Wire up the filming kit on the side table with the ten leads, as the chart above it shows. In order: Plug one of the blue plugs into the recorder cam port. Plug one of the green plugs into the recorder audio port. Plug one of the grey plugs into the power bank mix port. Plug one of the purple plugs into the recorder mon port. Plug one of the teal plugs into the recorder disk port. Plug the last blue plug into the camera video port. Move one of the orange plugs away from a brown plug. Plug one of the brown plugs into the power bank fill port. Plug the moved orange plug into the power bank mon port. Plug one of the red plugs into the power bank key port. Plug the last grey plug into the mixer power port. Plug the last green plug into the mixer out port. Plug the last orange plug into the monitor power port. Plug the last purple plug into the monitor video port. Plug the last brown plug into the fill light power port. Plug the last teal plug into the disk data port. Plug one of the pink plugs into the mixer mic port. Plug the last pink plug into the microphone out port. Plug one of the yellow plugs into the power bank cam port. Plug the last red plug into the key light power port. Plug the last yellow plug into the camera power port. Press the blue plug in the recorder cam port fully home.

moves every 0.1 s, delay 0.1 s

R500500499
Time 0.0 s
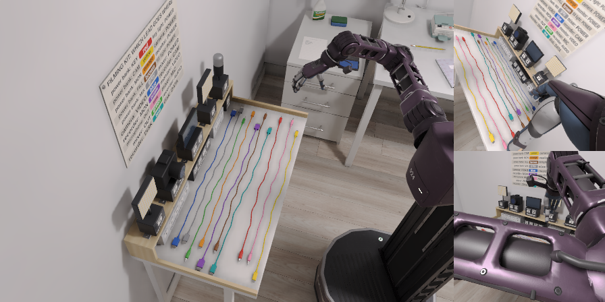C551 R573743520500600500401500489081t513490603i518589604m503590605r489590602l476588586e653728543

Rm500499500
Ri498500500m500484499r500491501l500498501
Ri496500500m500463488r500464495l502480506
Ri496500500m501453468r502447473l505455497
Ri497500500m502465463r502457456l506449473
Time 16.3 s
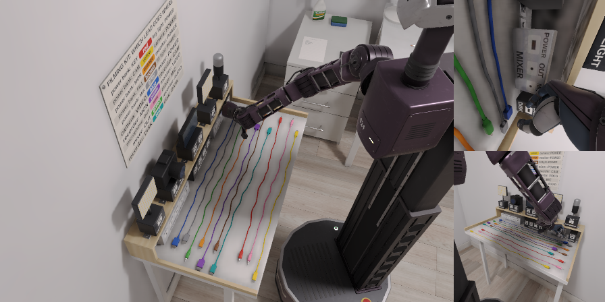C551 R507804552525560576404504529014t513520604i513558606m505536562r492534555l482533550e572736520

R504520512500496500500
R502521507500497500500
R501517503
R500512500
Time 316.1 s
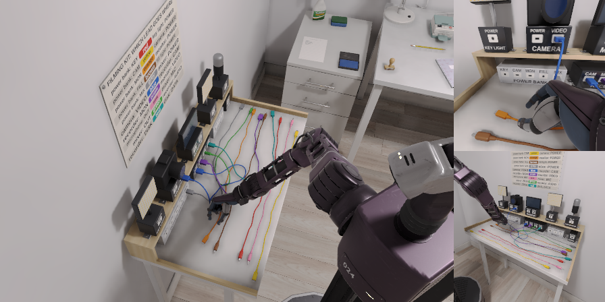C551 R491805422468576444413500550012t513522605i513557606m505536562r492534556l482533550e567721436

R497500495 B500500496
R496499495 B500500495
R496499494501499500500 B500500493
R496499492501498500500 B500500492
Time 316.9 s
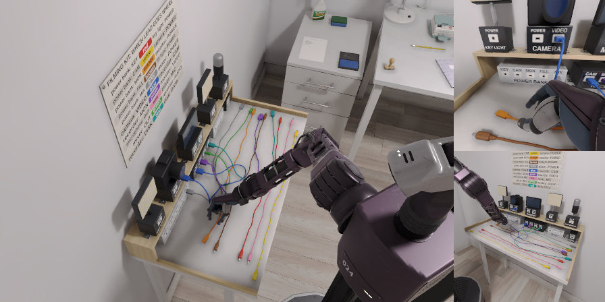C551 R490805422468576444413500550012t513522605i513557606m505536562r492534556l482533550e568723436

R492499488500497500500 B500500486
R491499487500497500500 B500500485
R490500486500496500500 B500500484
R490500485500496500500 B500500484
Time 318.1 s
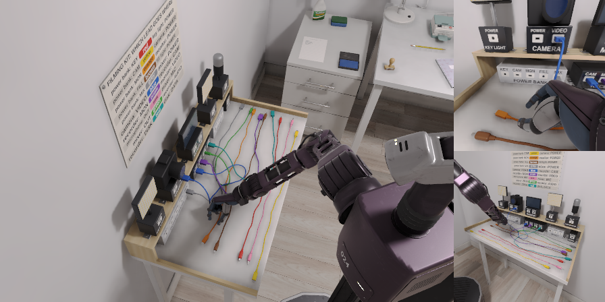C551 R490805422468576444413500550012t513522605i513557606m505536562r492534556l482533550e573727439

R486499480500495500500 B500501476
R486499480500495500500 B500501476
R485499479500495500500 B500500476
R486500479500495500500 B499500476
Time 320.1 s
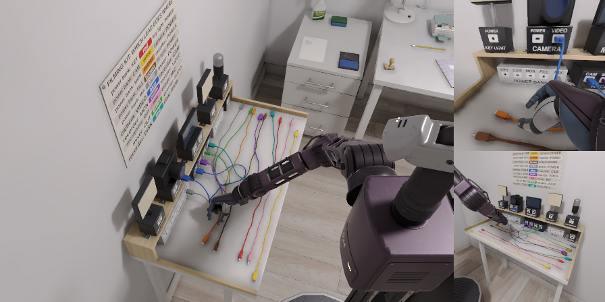C551 R490805422468576444413500550012t513522605i513557606m505536562r492534556l482533550e578733442

R490499485500496500500 B499500482
R491499486500497500500 B499500484
R491499486500497500500 B500500485
R491500487500497500500 B500500485
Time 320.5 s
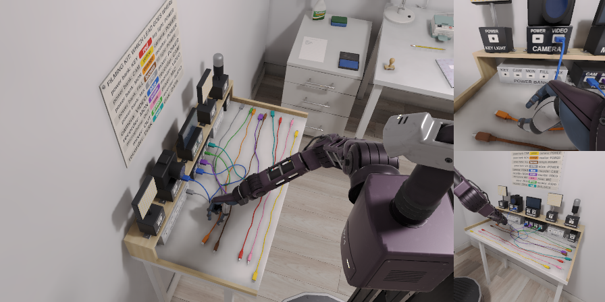C551 R490805422468576444413500550012t513522605i513557606m505536562r492534556l482533550e579734442

R492500488500497500500 B500500486
R493500489500497500500 B500500488
R494499490501497500500 B500500489
R494499492 B499500490
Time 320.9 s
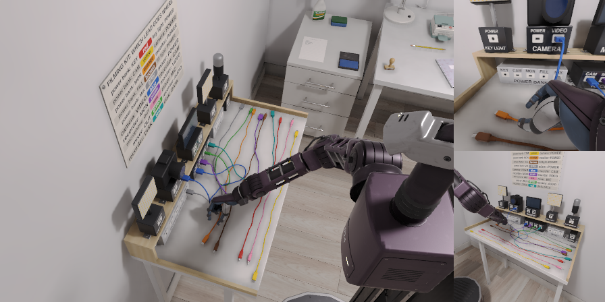C551 R490805422468576444413500550012t513522605i513557606m505536562r492534556l482533550e579734442

R495499492500498500500 B500501492
R496499493 B500501493
R496500494500499500500 B500500494
R497500495500499500500 B500499495
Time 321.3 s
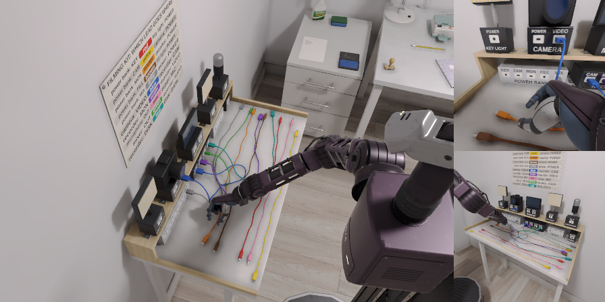C551 R490805422468576444413500550012t513522605i513557606m505536562r492534556l482533550e579735441

R498500497500499500500 B500500497
B500500498
hold
R500499498
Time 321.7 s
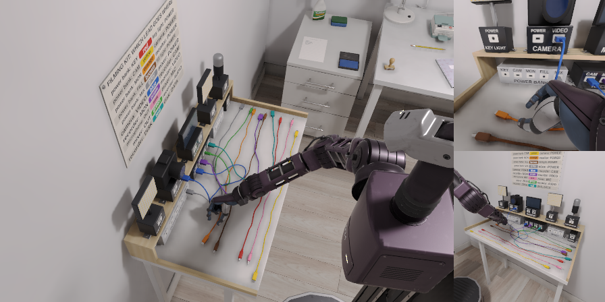C551 R490805422468576444413500550012t513522605i513557606m505536562r492534556l482533550e579735442

hold
hold
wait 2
Re497496504
hold
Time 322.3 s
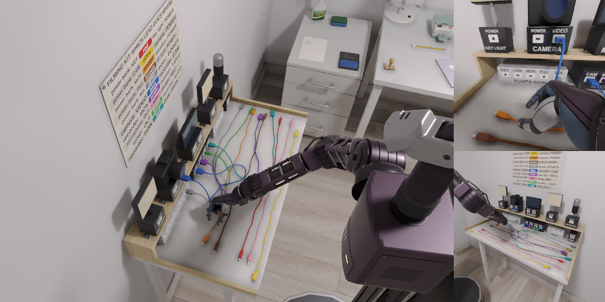C551 R490805422468576444413500550012t513522605i513557606m505536562r492534556l482533550e579734442

Re496495505
hold
hold
Re497496503
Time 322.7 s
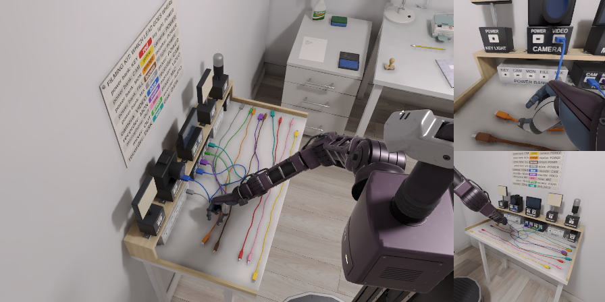C551 R490805422468576444413500550012t513522605i513557606m505536562r492534556l482533550e578733443

hold
hold
Re496496503
hold
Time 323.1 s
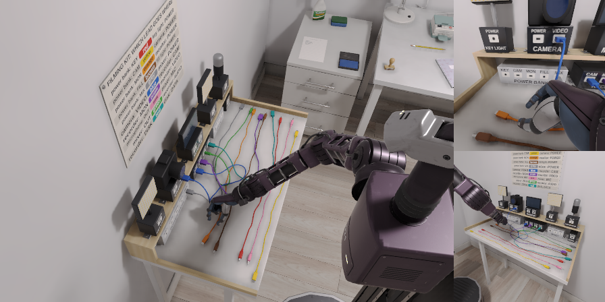C551 R490805422468576444413500550012t513522605i513557606m505536562r492534556l482533550e576732444

hold
hold
hold
hold
R501499500 B500499501
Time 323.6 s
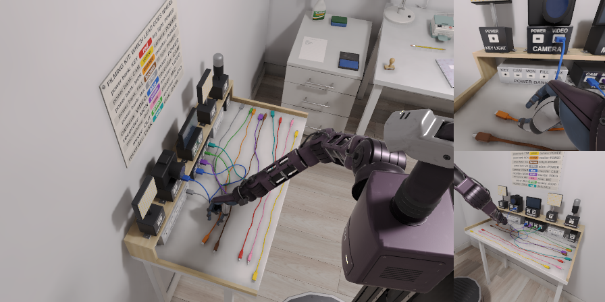C551 R490805422468576444413500550012t513522605i513557606m505536562r492534556l482533550e576731445

R501500501500501500500 B500499503
R502500502 B499498505
R503500502500502500500 B499498507
R504499502 B499497509
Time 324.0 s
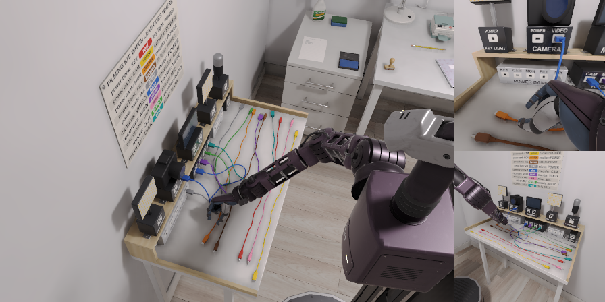C551 R490805422468576444413500550012t513522605i513557606m505536562r492534556l482533550e576731445

R504500503500502500500 B499496510
R504500504500503500500 B498496511
R505500505500503500500 B498495513
R506499505500503500500 B498495514
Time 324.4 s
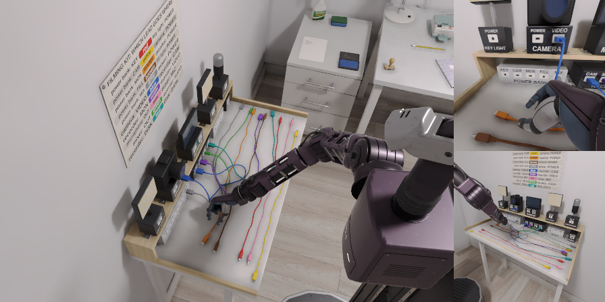C551 R490805422468576444413500550012t513522605i513557606m505536562r492534556l482533550e576731446

R506499506500503500500 B498494516
R507500507500504500500 B498494517
R508500507501504500500 B497493518
R508500507501504500500 B497493519
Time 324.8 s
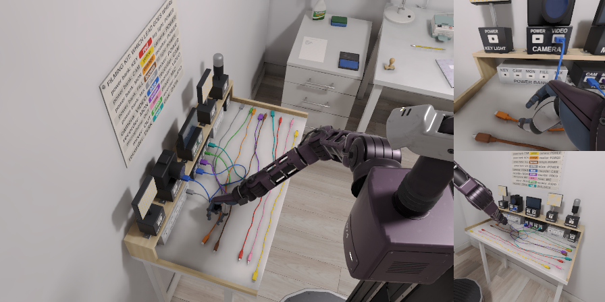C551 R490805422468576444413500550012t513522605i513557606m505536562r492534556l482533550e576732448

R508499508500505500500 B497493520
R508500509500505500500 B497492521
R509500509500505500500 B497492522
R510500509500505500500 B497491523
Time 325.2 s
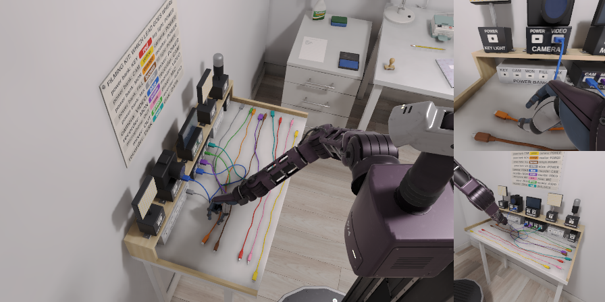C551 R490805423468576444413500550012t513522605i513557606m505536562r492534556l482533550e576732450

R510500509500505500500 B497491523
R509500509500505500500 B497491523
R509500509500505500500 B497492524
R509499509500505500500e512499502 B497491525
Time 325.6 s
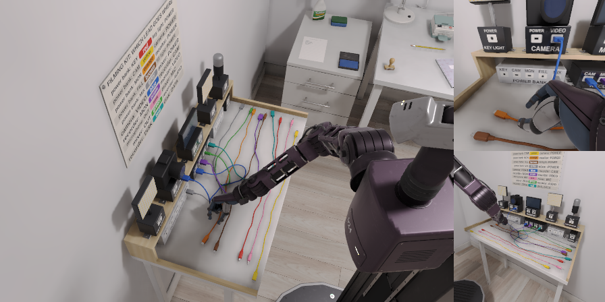C551 R491805423468576444413500550012t513522605i513557606m505536562r492534556l482533550e576732452

R510499509500506500500e512499502 B497491524
R510500510500506500500e512500501 B497491524
R510500510500505500500 B497491524
R509500509500505500500 B497491523
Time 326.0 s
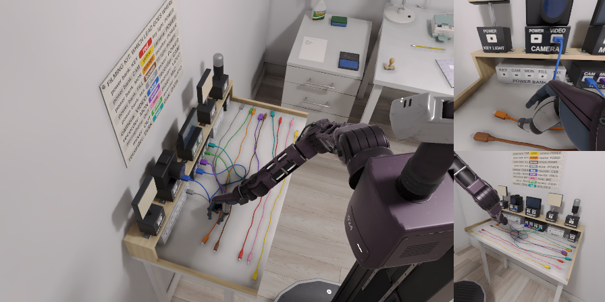C551 R490805423468576444414500550012t513522605i513557606m505536562r492534556l482533550e575732455

R509500509500505500500 B497492523
R509500508500505500500 B497492522
R509500508501505500500 B497492522
R508500508500505501500 B497492521
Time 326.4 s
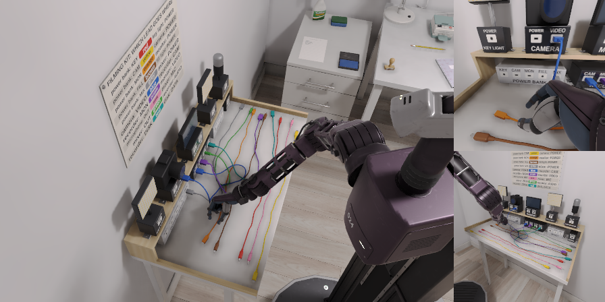C551 R491805423468577444414500550012t513522605i513557606m505536562r492534556l482533550e574732457

R508500508500504501500 B497493520
R508500507500504500500 B497493519
R507499507500504500500 B498493518
R506500506500504500500 B498494517
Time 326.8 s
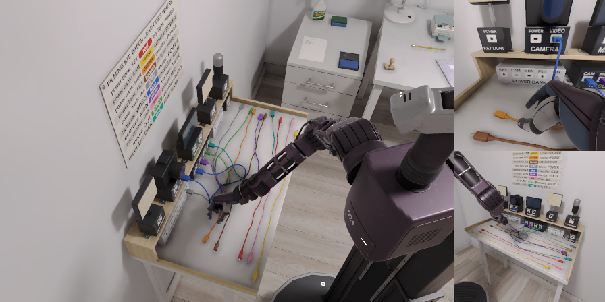C551 R491805423467576444414500550012t513522605i513557606m505536562r492534556l482533550e574733458

R506500506500503500500 B498495515
R506500505500503500500 B498495514
R506500504500503500500 B498495513
R504500504501503500500 B498496511
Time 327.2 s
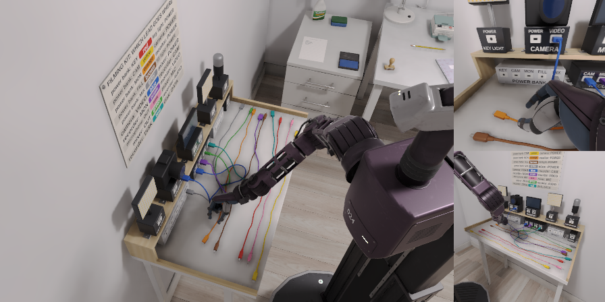C551 R491805423467576444414500550012t513522605i513557606m505536562r492534556l482533550e574733460

R503500503 B499497509
R503499502500502500500 B499497508
R502499501 B499497507
R502500501500501500500 B499498505
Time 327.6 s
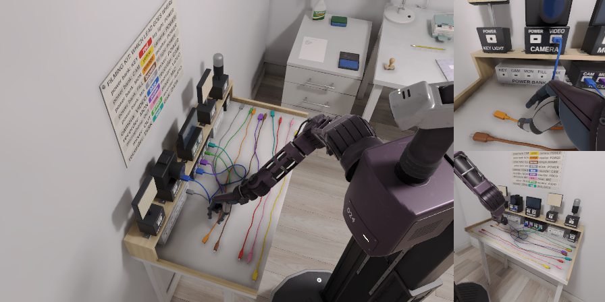C551 R491805423467576444414500551012t513522605i513557606m505536562r492534556l482533550e573733460

hold
hold
R500499499
hold
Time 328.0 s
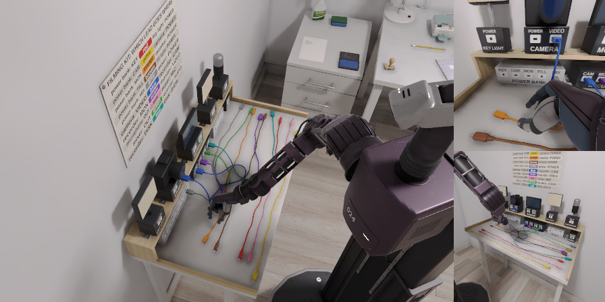C551 R491805423467576444414500551012t513522605i513557606m505536562r492534556l482533550e573733460

hold
R495501490500502500500
R490503480500504499500
R485507470500507499500
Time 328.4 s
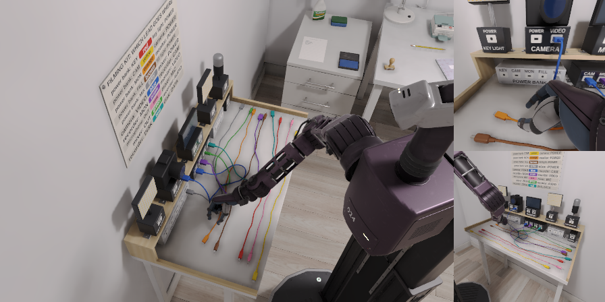C551 R489806420466576445415500553012t513522605i513557606m505536562r492534556l482533550e572734459

R483510467500509499500
R488512475500508499500
R494513488
R499512497
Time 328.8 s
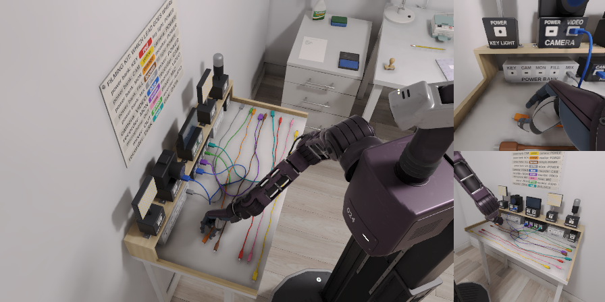C551 R484810411462577449421501561012t513522605i513557606m505536562r492534556l482533550e568742449

R501510499
R501506499
hold
hold
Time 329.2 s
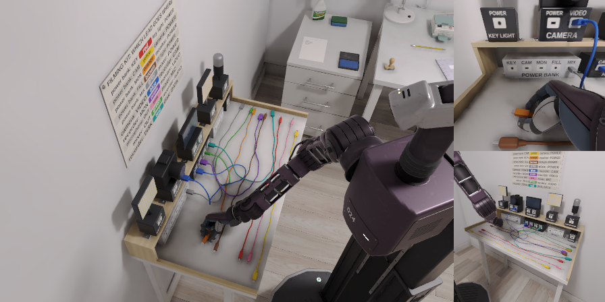C551 R484813411462577448421501561012t513522605i513557606m505536562r492534556l482533550e569744446

hold
hold
R500501500
hold
R500500499i500499500
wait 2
Rt500506500i500493500
hold
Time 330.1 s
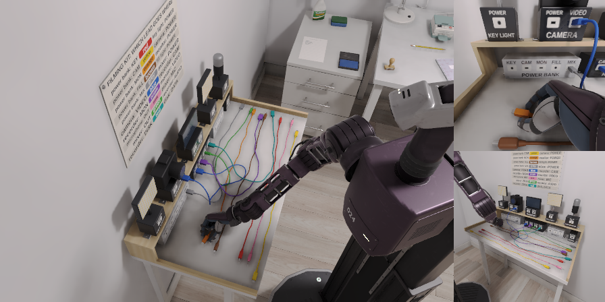C551 R484813411462577449421501561012t513522605i513557606m505536562r492534556l482533550e569744446

Rt500506500i501492500
Rt500506500i501492500
Rt500502499i501496499
Rt500510496i501489495m500500499r500500499
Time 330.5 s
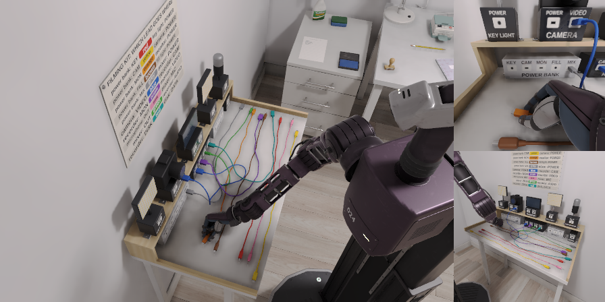C551 R484813411462577449421501561003t513527605i513550607m505536562r492534556l482533550e569744446

Rt501518493i503482492m500500497r500500497l500500498
Rt501514495i502487495l501500498
Rt501511497i501490497m500500497
Ri500490496m500500497r500500498l501500498
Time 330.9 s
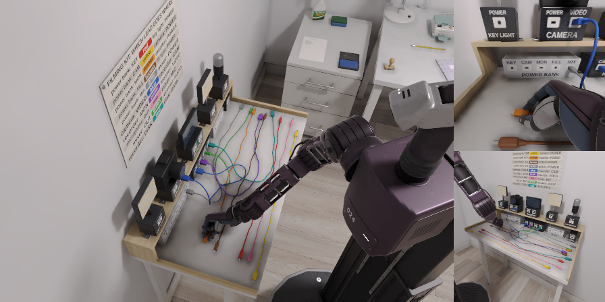C551 R484813411462577448421501561002t513528604i515549606m505537559r492534553l482533548e569744446

Rr500500498
Rm500500497r500500498l500500498
hold
Rm500500498r500500498l500500498
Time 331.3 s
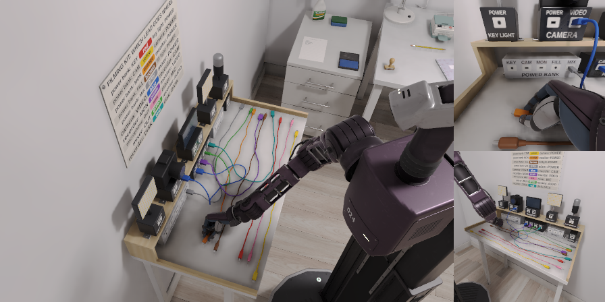C551 R484813411462577448421501561002t513528605i514549606m505537555r492534550l483533545e569744446

Rm500500498r500500498
hold
Rm500501498r499501498l500501499
hold
Rt502512496i502489496
Rt503518493i503483493r500501499l500501500
Rt503521492i503480491
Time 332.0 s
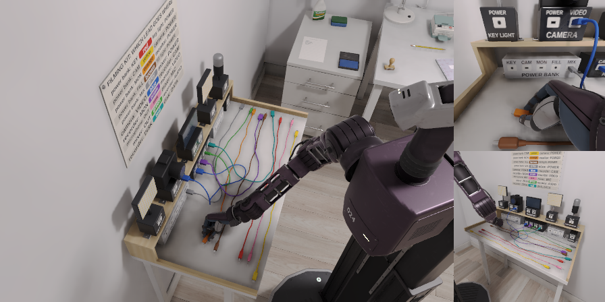C551 R484813411462577448421501561002t513528604i514549606m505538553r491534548l482534544e569744446

Ri502479490r500501499l500501499
Rr500501499
Rt504520492i503479491
hold
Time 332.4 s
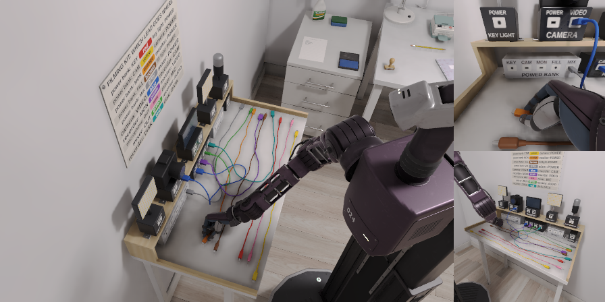C551 R484813411462577448421501561002t513529604i513549605m505538553r492536547l482535543e569744446

hold
Rl502497503
hold
hold
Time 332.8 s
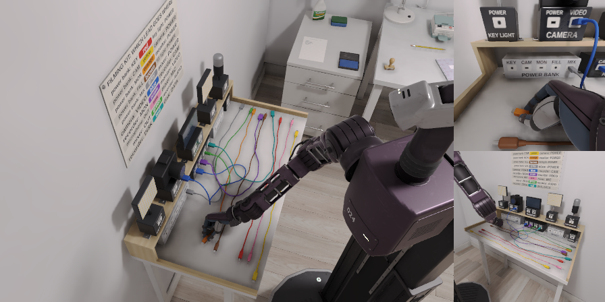C551 R484813411462577448421501561002t514529604i513549606m505538553r492536547l483533544e569744446

hold
hold
Rt502520492
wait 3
R500496499
R500491499500501500500e498495507
R499486501500506500500e500495507
